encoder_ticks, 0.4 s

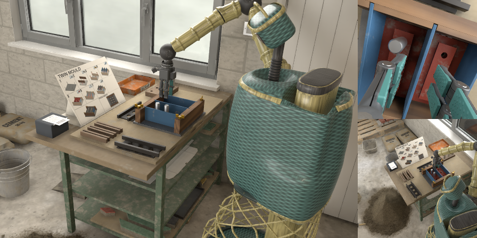R joints 142 22 33 110 -46 -54 36, 689 -114 910, 0 0 -100, 21 -98 0, 44. Torso joints 487. Base. Camera -481 1338 1654, 54 -72 -43, -79 -61 5
3659,2300,2428,3296,1523,1430,2460,44,487,0,0,2048

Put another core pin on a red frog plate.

3618,2345,2406,3192,1511,1380,2359,44,486,0,0,2048
